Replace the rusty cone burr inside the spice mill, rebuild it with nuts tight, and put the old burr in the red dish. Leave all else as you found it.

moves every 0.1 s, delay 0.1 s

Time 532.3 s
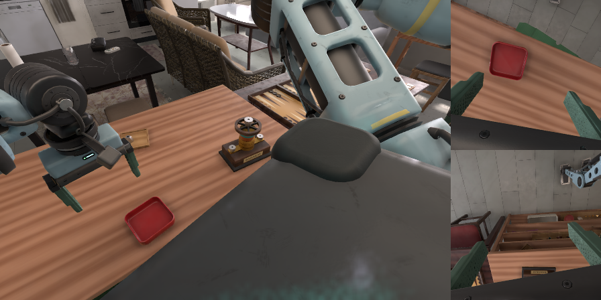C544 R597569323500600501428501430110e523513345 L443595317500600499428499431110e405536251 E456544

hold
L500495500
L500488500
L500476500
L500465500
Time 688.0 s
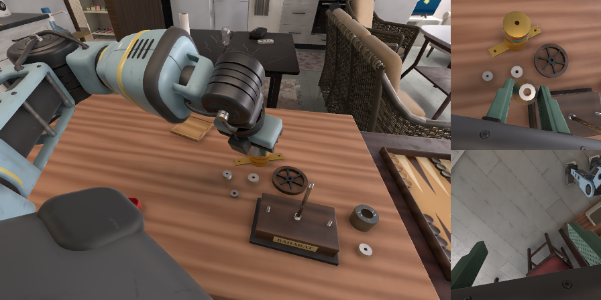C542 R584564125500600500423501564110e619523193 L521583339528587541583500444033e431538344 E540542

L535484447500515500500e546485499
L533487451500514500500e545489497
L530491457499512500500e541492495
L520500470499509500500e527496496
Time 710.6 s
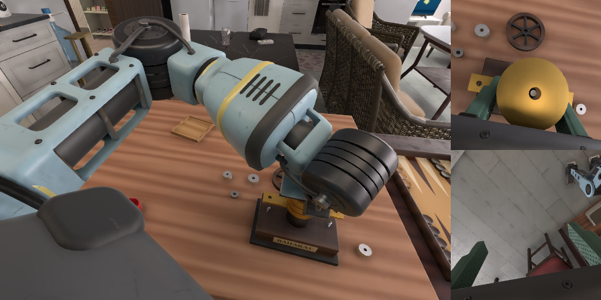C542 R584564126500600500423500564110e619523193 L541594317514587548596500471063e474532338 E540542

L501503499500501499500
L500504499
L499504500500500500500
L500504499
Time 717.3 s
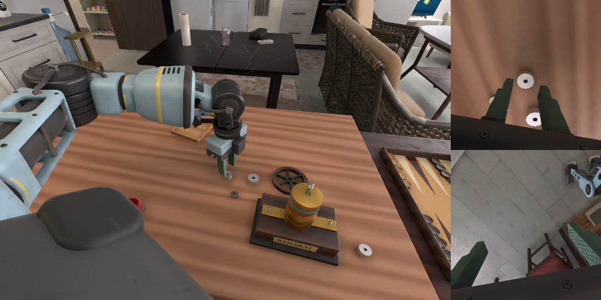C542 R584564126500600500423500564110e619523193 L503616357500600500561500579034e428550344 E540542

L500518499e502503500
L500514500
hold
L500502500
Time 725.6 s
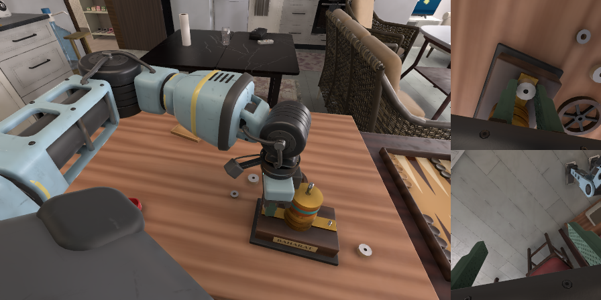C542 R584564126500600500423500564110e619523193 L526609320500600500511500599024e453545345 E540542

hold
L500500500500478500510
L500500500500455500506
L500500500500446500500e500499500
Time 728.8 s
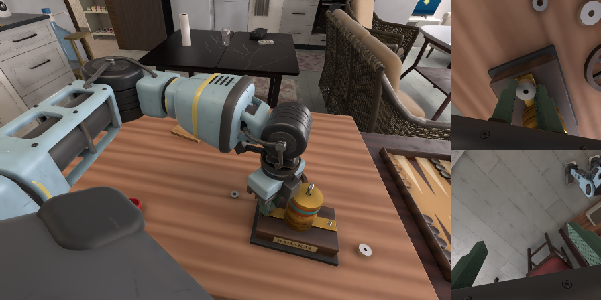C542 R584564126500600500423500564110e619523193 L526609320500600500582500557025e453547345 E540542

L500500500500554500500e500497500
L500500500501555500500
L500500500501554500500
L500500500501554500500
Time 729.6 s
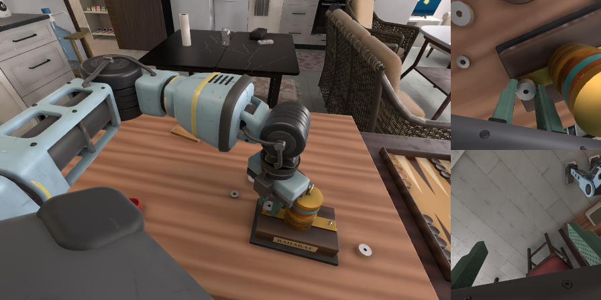C542 R584564126500600500423500564110e619523193 L526609320501600499554499416025e452547345 E540542

L500500500501554501500e502497500
L500500500501555500500
L500500500501555500500
L500500500502554500500e500498500
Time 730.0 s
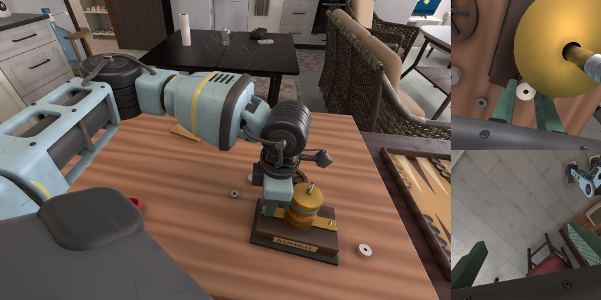C542 R584564125500600500423500564110e619523193 L526609320500600499476499403025e453546345 E540542

L500500500502554500500
L500500500501554500500
L500500500501554500500e500498500
L500500500501554500500
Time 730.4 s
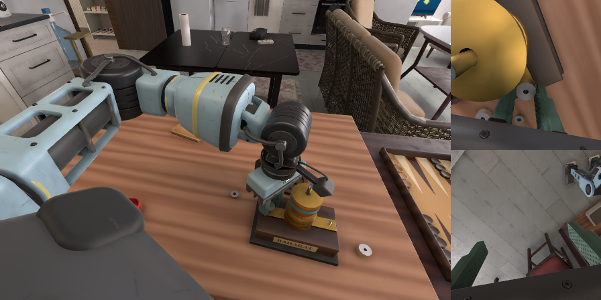C542 R584564126500600500423500564110e619523193 L526609320500600499413499450025e453546345 E540542

L500500500501554500500
L501500500501554500500
L501500500501554500500e501497500
L501500500500554499500
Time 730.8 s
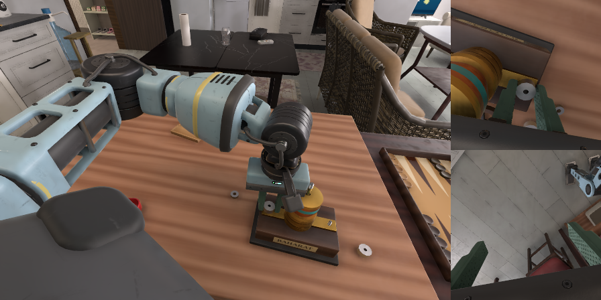C542 R584564126500600500423501564110e619523193 L526609320500600500404500528025e453546345 E540542

L500500500500554500500
L500500500501554500500
L501500500501554500500e500498500
L501500500501554500500
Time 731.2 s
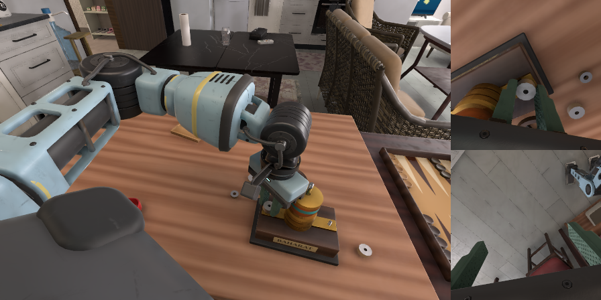C542 R584564126500600500423500564110e619523193 L526609320500600500454500589025e453546345 E540542

L501500500501551500500
L501500500501532500500
L501500500501512500500
hold
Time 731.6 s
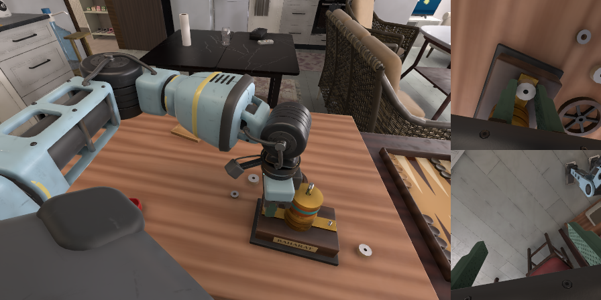C542 R584564126500600500423501564110e619523193 L526609320500600499511501599025e453546345 E540542

hold
L501500500500477500510e501497500
L501500500500454500505
L500500500500446500500
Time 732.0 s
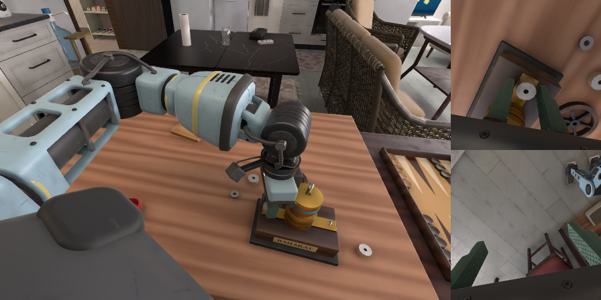C542 R584564126500600500423501564110e619523193 L526609320500600499489501599035e453545345 E540542

L499501500500446500500
L500500500500446500500e500499500
L500500500500446500500
L500500500500446500500
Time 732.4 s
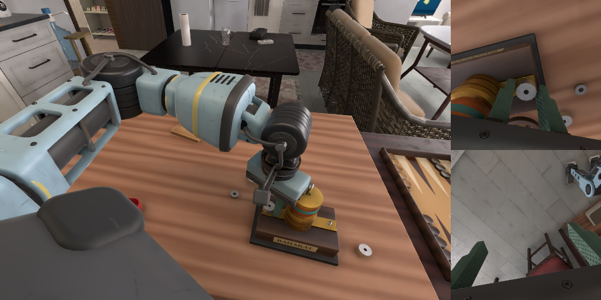C542 R584564126500600500423500564110e619523193 L526609320500600500421500561030e453546345 E540542

L500500500499446499500e499500500
L500500500500446499500
L500500500500446500500
L500500500499446500500
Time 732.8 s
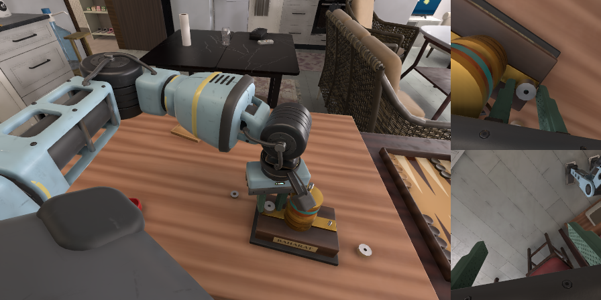C542 R584564126500600500423500564110e619523193 L526610320500600500401500485030e453546345 E540542

L500500500499445500500e500499500
L499500500499446500500
L500500500500446499500
L500500500500446500500
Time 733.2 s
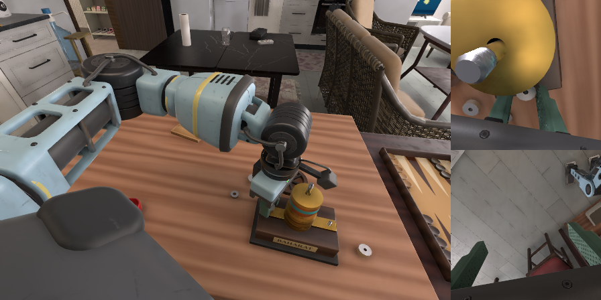C542 R584564126500600500423500564110e619523193 L526609320500600500443500418030e453546345 E540542

L500500500499446500500e500499500
L500500500499446500500
L500500500500446500500
L500501500500446500500
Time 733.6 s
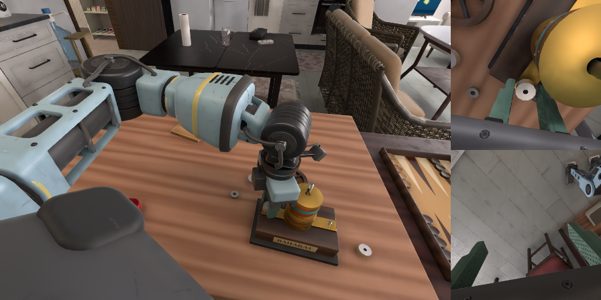C542 R584564126500600500423500564110e619523193 L526609320500600499520500402030e453547345 E540542

L500500500500446499500e500499500
L500500500500446499500
L500499500499446500500
L500500500499446500500
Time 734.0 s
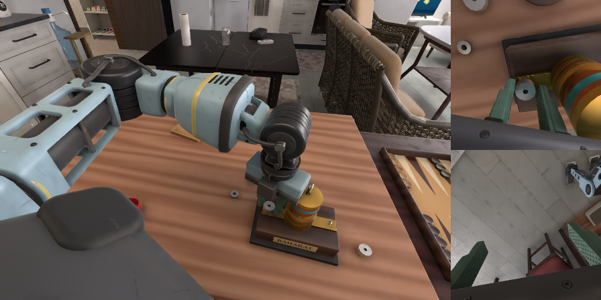C542 R584564126500600500423500564110e619523193 L526609320500600500585500447030e453547345 E540542

L500500500500446500500e500499500
L500500500500446500500
L501500500499446500500
L500501500499446500500e501500500
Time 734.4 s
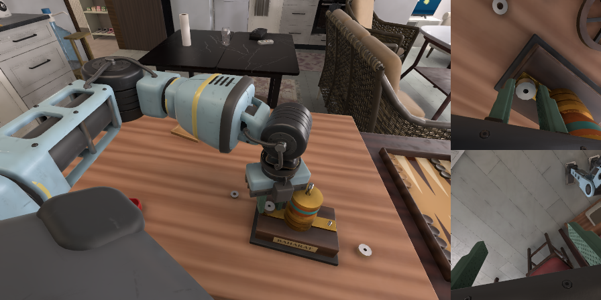C542 R584565126500600500423500564110e619523193 L526609320500600500597500524030e453547345 E540542

L500500500500453500470
L500499500500491500500
L500499500500531500500
L500500500500550500500
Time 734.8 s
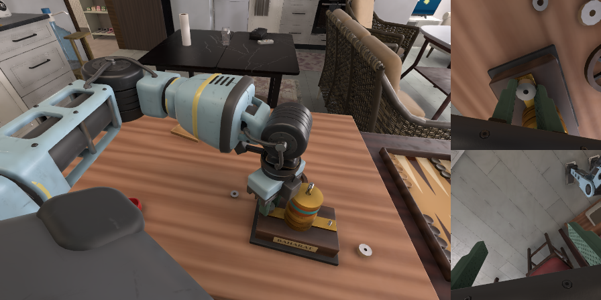C542 R584564126500600500423500564110e619523193 L526609320500600500582500557025e453547345 E540542

L500500500500554500500e500497500
L500500500501554500500
L500500500501554500500
L500500500501554500500
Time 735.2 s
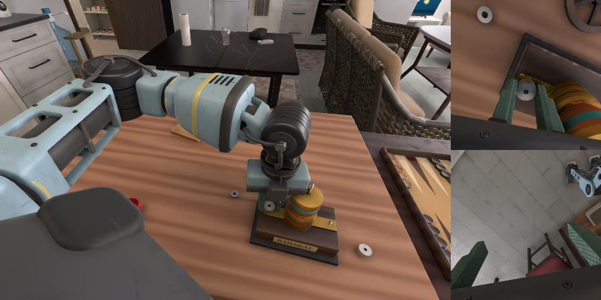C542 R584564125500600500423500564110e619523193 L526609320500600500598500481025e453547345 E540542

L501500500501554500500e500497500
L501500500501554500500
L501500500501554500500
L500500500501555500500
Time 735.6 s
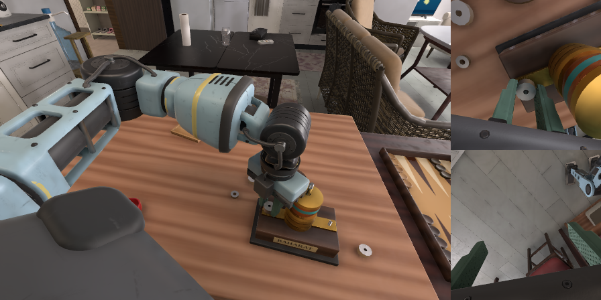C542 R584564126500600500423501564110e619523193 L526610320500600499554499416024e453547345 E540542

L501500500501555500500e501497500
L501500500501554500500
L501500500502554500500
L501500500502554500500
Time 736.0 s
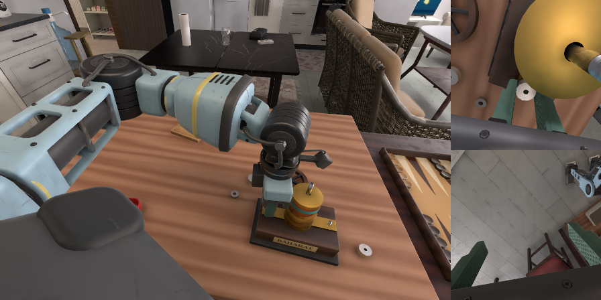C542 R584564126500600500423501564110e619523193 L526610320500600499476499403024e453546345 E540542

L501500500501554500500e501497500
L501500500501554500500
L501500500501554499500
L501500500501554499500
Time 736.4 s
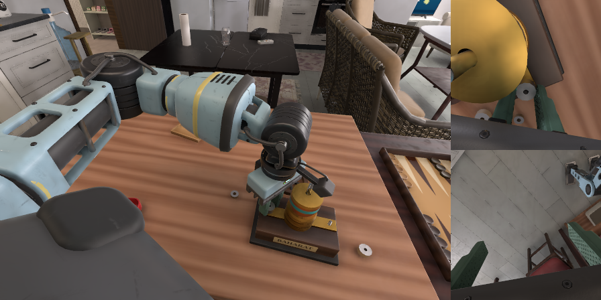C542 R584564126500600500423500564110e619523193 L526609320499600500413499450024e453546345 E540542

L501500500501554499500e499498500
L501500500501554499500
L501500500501554500500
L501500500500554500500
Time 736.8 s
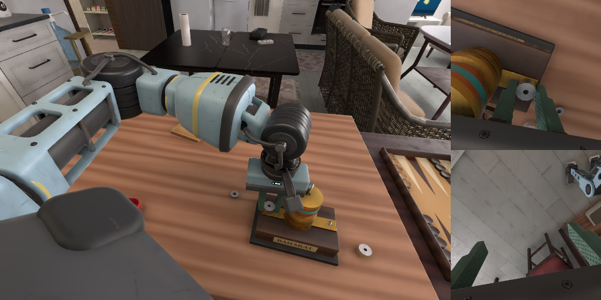C542 R584564126500600500423500564110e619523193 L526610320500600500404500528024e453546345 E540542

L500500500500554500500e500498500
L500500500501554500500
L500500500501555500500
L500500500501555500500
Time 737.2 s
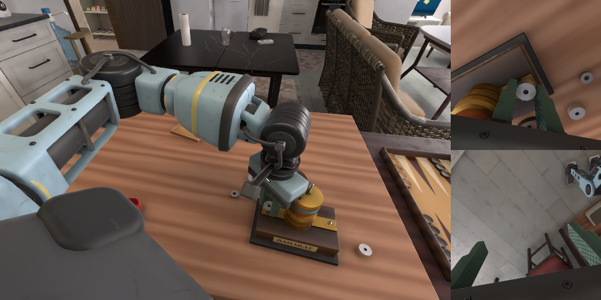C542 R584564125500600500423500564110e619523193 L526609320500600500454501589024e453545345 E540542

L500500500501550500500e500497500
L500500500501531500500
L500500500501512500500
hold
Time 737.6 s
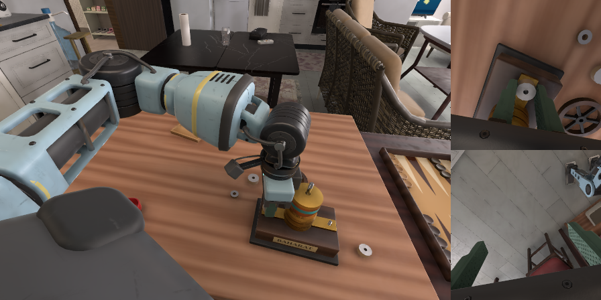C542 R584564125500600500423500564110e619523193 L526609320500600499511501599024e453545345 E540542

hold
L500500500501477500510
L500500500501455500506
L500500500500447500500
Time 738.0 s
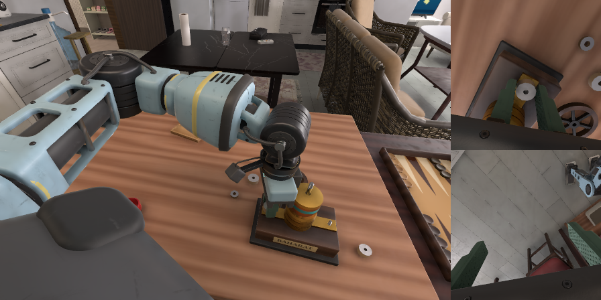C542 R584564125500600500423500564110e619523193 L526609320500600499489501599034e453545345 E540542

L500500500500446500500e500498500
L500499500500445500500
L501499500500446499500
L500501500499446499500
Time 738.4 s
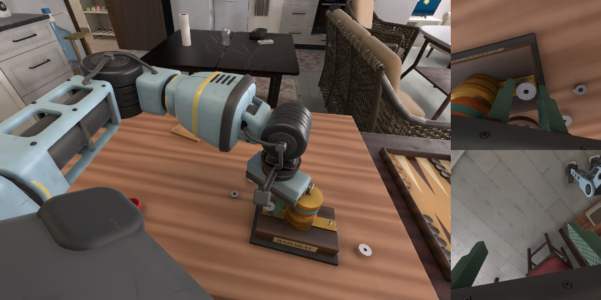C542 R584564126500600500423500564110e619523193 L526610320500600500420500561030e453545345 E540542

L500500500499446500500e500499500
L500500500499446500500
L500499500500446500500
L500500500500446500500
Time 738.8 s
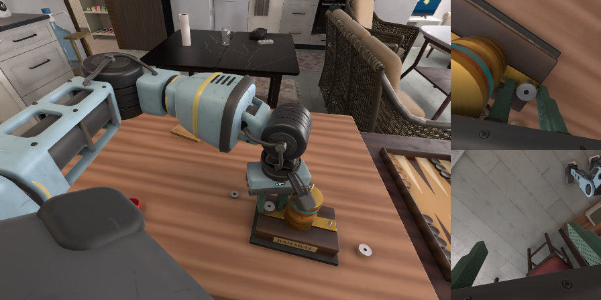C542 R584564126500600500423500564110e619523193 L526610320500600500401500485030e453546345 E540542

L500500500500446499500e500499500
L500500500499446499500
L500500500499446500500
L500500500499446500500
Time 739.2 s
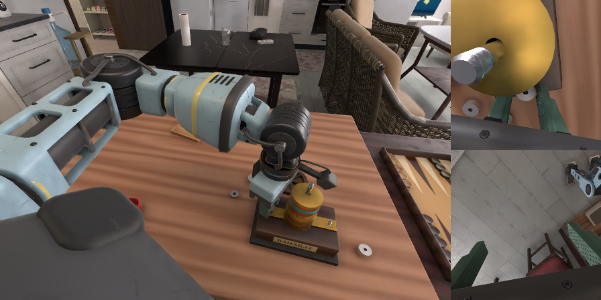C542 R584564126500600500423500564110e619523193 L526609320500600500443500418030e453546345 E540542

L500500500500446500500e500498500
L500500500500446500500
L500500500500446500500
L499500500499446500500
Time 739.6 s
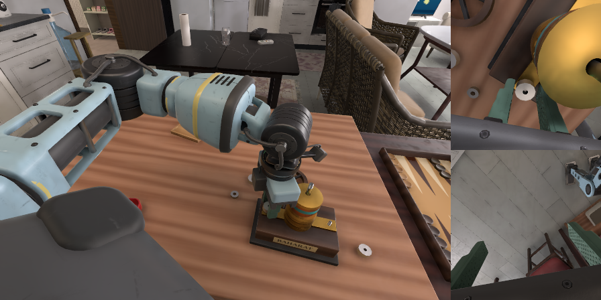C542 R584564126500600500423500564110e619523193 L526610320500600500520500402030e453547345 E540542

L500500500499446499500e499499500
L500500500500446499500
L500499500500446500500
L500500500499446500500
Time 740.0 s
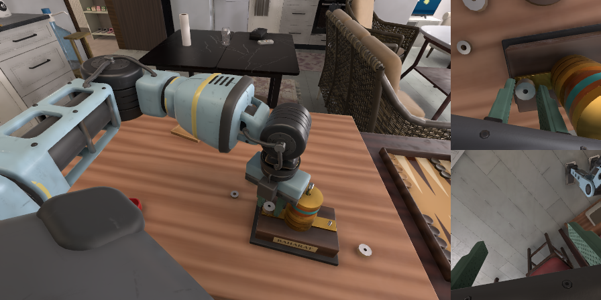C542 R584564126500600500423500564110e619523193 L526610320500600500584500446030e453547345 E540542

L500500500499446500500e500499500
L500500501500446500500
L501499500500446500500
L500500500499446500500
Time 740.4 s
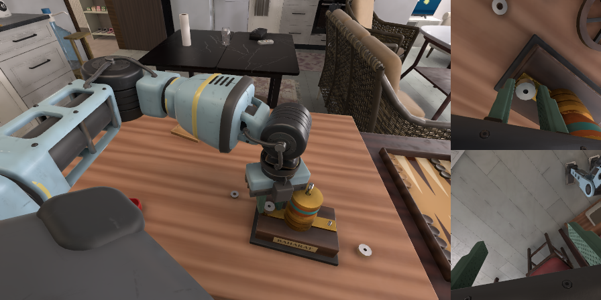C542 R584565126500600500423500564110e619523193 L526610321500600500597500524030e453547345 E540542

L500500500499453500470e500501500
L500501500500491500500
L500500500501531500500
L500500500501550500500e500497500
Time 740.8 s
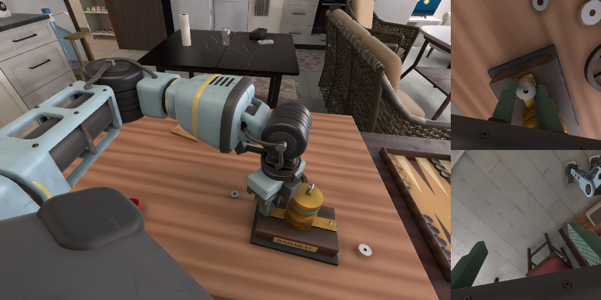C542 R584564126500600500423500564110e619523193 L526610320500600500582500557025e453548345 E540542

L500500500501554500500
L500500500501554500500
L500500500501555500500
L500500500500554500500e500497500
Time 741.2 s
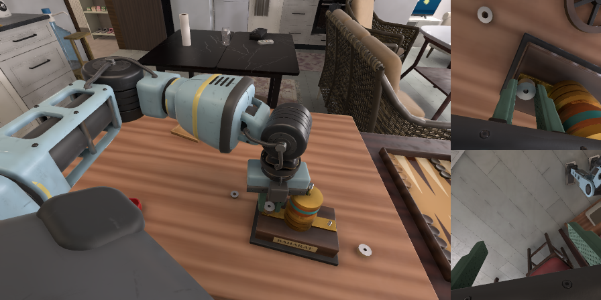C542 R584565126500600500423500564110e619523193 L526610320500600500598500480024e453548345 E540542

L501500500500554500500
L501500500501554500500
L501500500501554500500
L501500500501554500500e501498500
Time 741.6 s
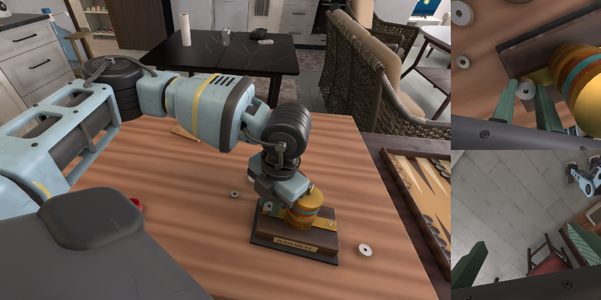C542 R584564126500600500423501564110e619523193 L526610320500600500554500416024e453547345 E540542

L501500500501554500500
L501500500501554500500
L501500500501554500500
L501500500501554500500e500497500
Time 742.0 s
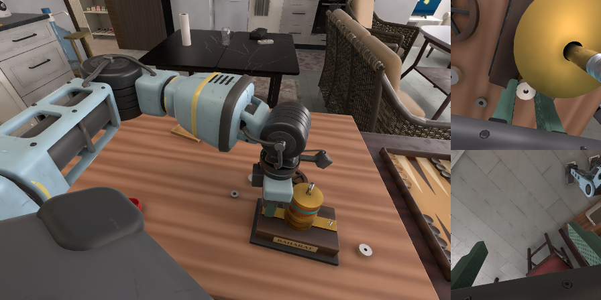C542 R584564125500600500423501564110e619523193 L526609320500600499476499403024e453547345 E540542

L501500500501554500500
L501500500502555500500
L501500500502555500500
L501500500501554500500e501497500
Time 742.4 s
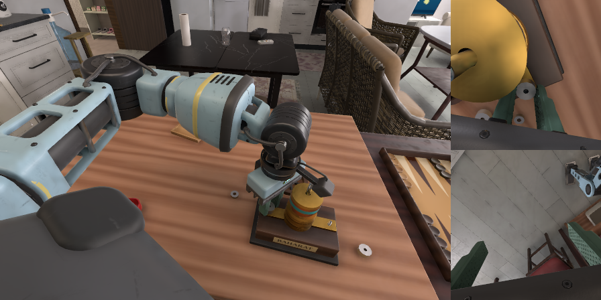C542 R584564126500600500423500564110e619523193 L526610320500600500413499451024e453546345 E540542

L501500500501554499500
L501500500500554499500
L501500500500554500500
L501500500501554500500e500498500
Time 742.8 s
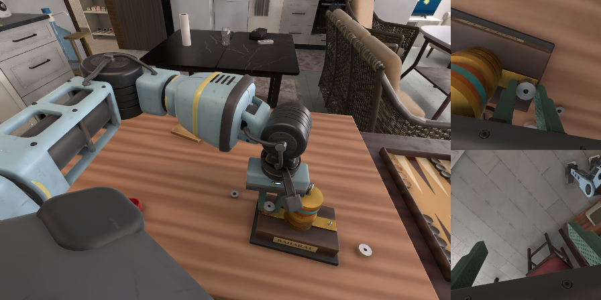C542 R584564126500600500423500564110e619523193 L526609320500600500404500529024e453546345 E540542

L500500500501554500500
L500500500501554500500
L500501500500554500500e500498500
L500501500501554500500
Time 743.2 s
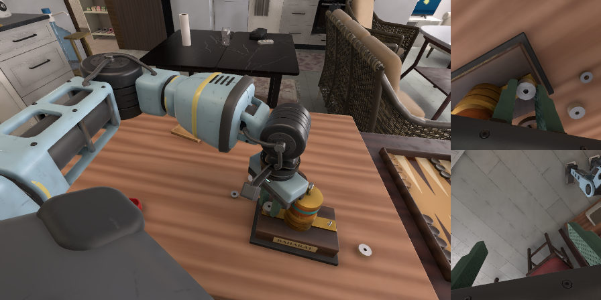C542 R584564126500600500423500564110e619523193 L526610320500600500454500589024e453546345 E540542

L500501500501551500500
L500501500501532501500
hold
hold
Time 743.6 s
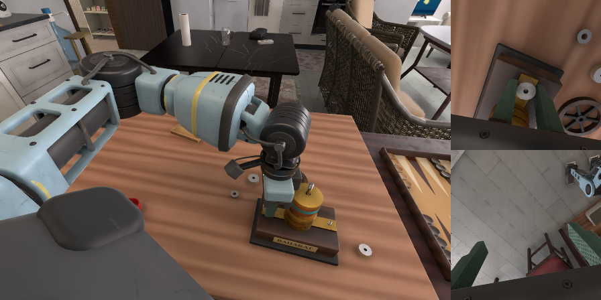C542 R584564126500600500423500564110e619523193 L526610320500600500511500599024e453546345 E540542

L500500500500500500500
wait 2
L500500500500478500510
L500500500500456500506
L500500500500448500500e501498500
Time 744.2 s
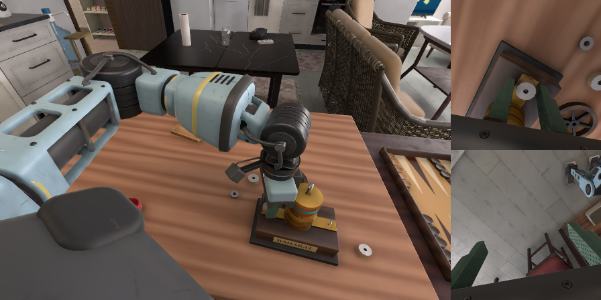C542 R584564126500600500423500564110e619523193 L526610320500600500489500599034e453546345 E540542

L500500500500447500500
L501500500499447499500
L500501500499447499500
L500500500499447500500e500499500
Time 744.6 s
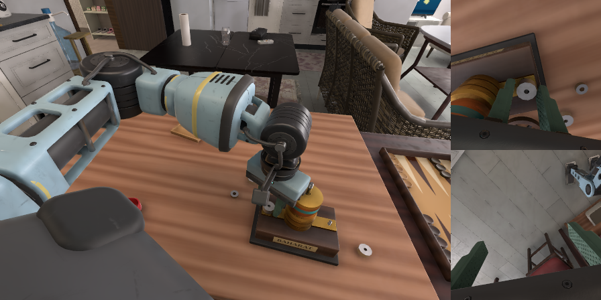C542 R584564125500600500423500564110e619523193 L526609320500600500422501563030e453546345 E540542

L500500500500447500500
L500500500500447500500
L500500500499447500500
L500499500499447499500e499499500
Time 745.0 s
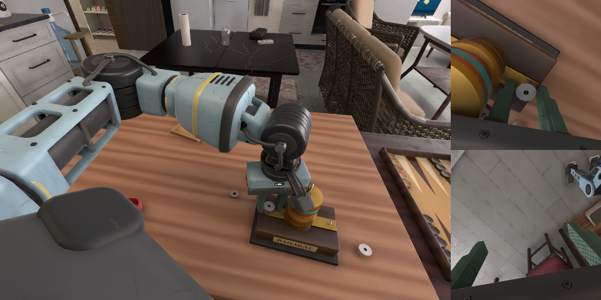C542 R584564125500600500423500564110e619523193 L526610320500600500401500488030e453546345 E540542

L500500500500446500500
L500500500500447500500
L500500500499447500500
L499500500499447499500e498499500
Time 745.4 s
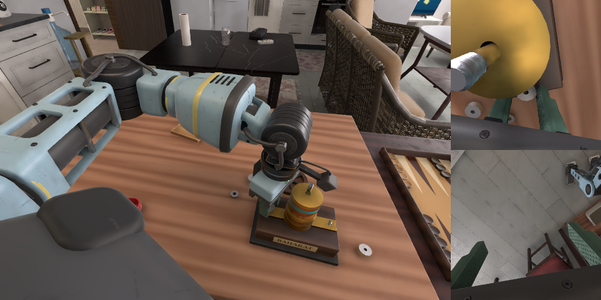C542 R584564125500600500423500564110e619523193 L526609320500600500439500421030e453546345 E540542

L500501500500447500500
L500500500500447500500
L500500500500447500500
L500500500499447500500e500498500
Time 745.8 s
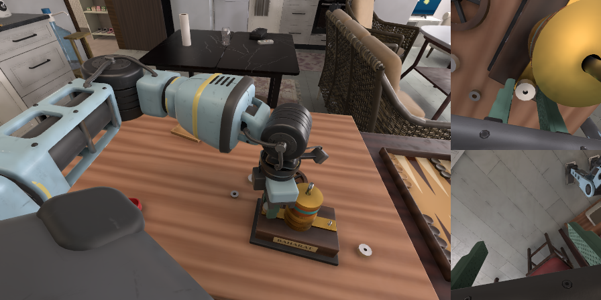C542 R584564126500600500423500564110e619523193 L526610320500600500514500401030e453547345 E540542

L500500500499447499500
L500500500500447500500
L500500500500447500500
L500500500500447500500
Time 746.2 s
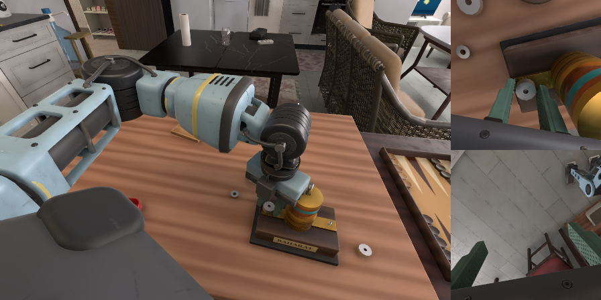C542 R584564126500600500423500564110e619523193 L526610320500600500580500440030e453547345 E540542

L500500500499447500500e500499500
L500500500499447499500
L501500500500447499500
L500500500500447500500
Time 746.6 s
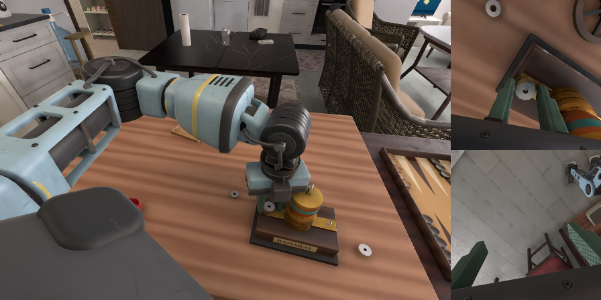C542 R584565126500600500423500564110e619523193 L526610320501600500599499515030e453548345 E540542

L500500500499454500470e501499500
L500500500500491500500
L500500500500531500500
L500499500501551500500
